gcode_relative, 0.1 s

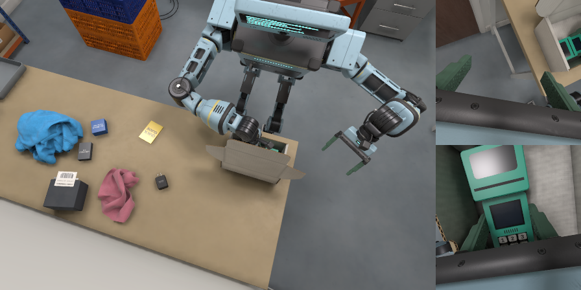R 496 42 785, 0 31 -95, 100 -1 -1, 60. L 503 326 950, 46 -32 -83, -57 -82 0, 110. Base. Camera 958 1 1848, -38 -11 -92, -30 95 1

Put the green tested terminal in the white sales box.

T1 G91 G1 X-0.2 Y0.2 Z-0.8 A0.0 B0.0 C0.0 S74.7
